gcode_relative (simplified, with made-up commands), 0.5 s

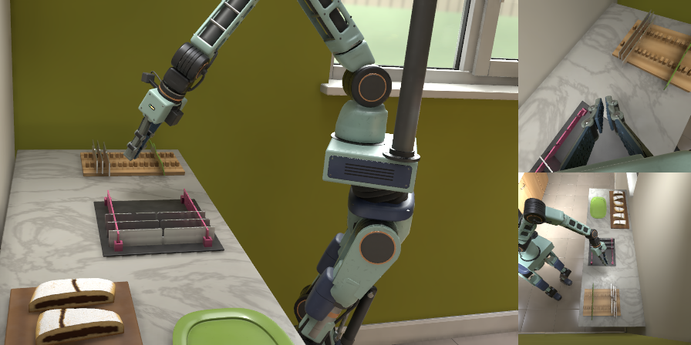R 562 241 124, 51 -10 -85, -21 -98 -1, 8. Camera -32 1671 567, 18 -94 -30, -97 -21 8

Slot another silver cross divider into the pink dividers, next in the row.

G91 G1 X53.4 Y-65.8 Z0.1 A0.0 B0.0 C-19.8 S9.0
